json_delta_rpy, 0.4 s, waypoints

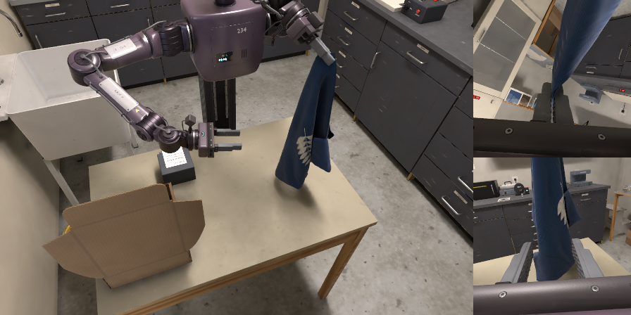R 506 -116 1058, 25 96 -9, 97 -25 -1, 50. L 570 109 1331, 73 43 -52, -64 70 -32, 3. Base. Camera 1176 -356 1759, -63 23 -74, 33 94 0

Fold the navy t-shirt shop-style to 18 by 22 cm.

{"right": {"position": {"x": -0.2, "y": 0.3, "z": 0.1}}, "left": {"position": {"x": 10.3, "y": 5.7, "z": 1.8}, "rotation": {"roll": 13.5, "pitch": 2.2, "yaw": -2.9}, "grip": 0.00}, "base": {"forward": -0.1, "left": -0.2, "turn_left": 0.0}}
